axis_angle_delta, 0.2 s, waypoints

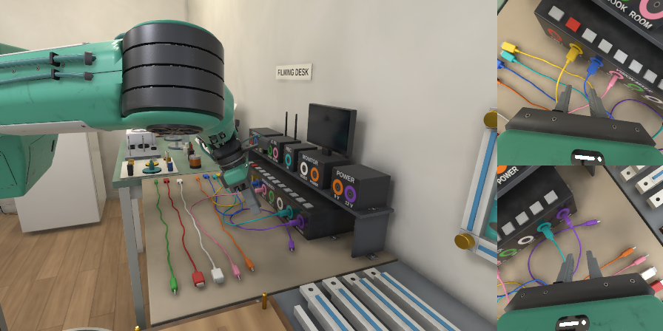R 613 -190 89, 40 -17 -90, -41 -91 -1, 26. L 647 89 86, 39 16 -91, 38 -93 0, 34. Camera 360 -805 400, 34 89 -29, 94 -35 1

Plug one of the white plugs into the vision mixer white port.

right position: -6.9 -3.4 0.4; rotation: 0.00 0.02 -1.00 17.6
left position: -4.4 5.2 0.5; rotation: 0.00 -0.01 1.00 17.1
